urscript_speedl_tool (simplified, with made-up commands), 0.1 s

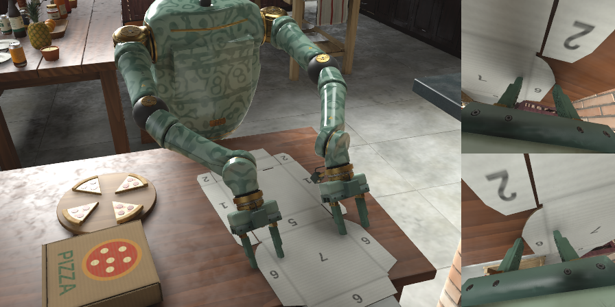R 60 701 679, 27 82 -51, 91 -5 41, 57. L 282 700 777, 22 82 -53, 92 2 40, 57. Base. Camera 718, -2 53 85, 100 3 0

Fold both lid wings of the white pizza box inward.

right: speedl(in_tool([0.002, 0.016, 0.003, -0.14, 0.00, 0.09]), a=5)
right: rq_move(124)
left: speedl(in_tool([0.005, -0.015, 0.003, 0.12, 0.02, -0.10]), a=5)
left: rq_move(123)
set_base([0.000, 0.000, 0.00])
